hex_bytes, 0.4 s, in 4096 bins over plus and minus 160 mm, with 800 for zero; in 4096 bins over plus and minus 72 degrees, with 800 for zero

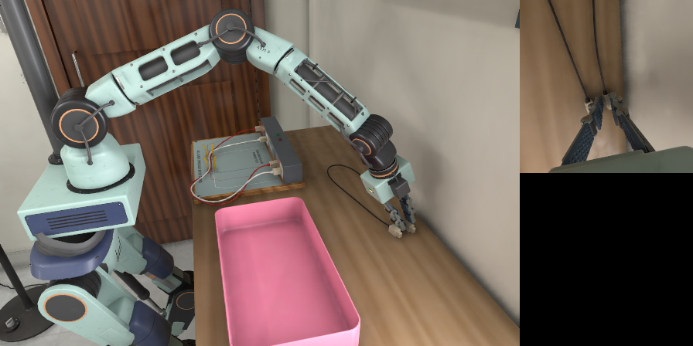R 315 589 747, 40 90 16, 84 -43 33, 17. Base. Camera 621, -4 50 86, 100 7 0

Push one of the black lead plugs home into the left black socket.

7FF8438158117FE803D72800800800
